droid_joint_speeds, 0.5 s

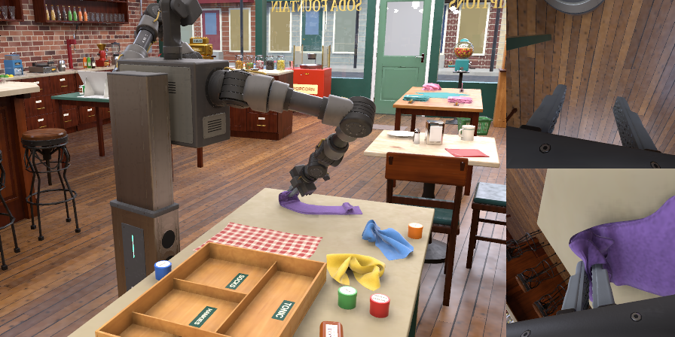R joints 68 67 -118 115 -9 1 -39, 400 -261 48, 24 68 -70, -24 -65 -72, 6. L joints 133 22 -146 132 -39 10 -173, 411 237 248, 0 0 -100, -7 100 0, 59. Torso joints 794. Base. Camera -1203 -1214 657, 79 56 -26, 58 -82 0

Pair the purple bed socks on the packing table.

[-0.22, 0.05, 0.01, -0.18, 0.35, 0.39, -0.15, 0.95, 0.00, 0.00, 0.00, 0.00, 0.00, 0.00, 0.00, 0.46, -0.001, 0.000, 0.000, 0.000]
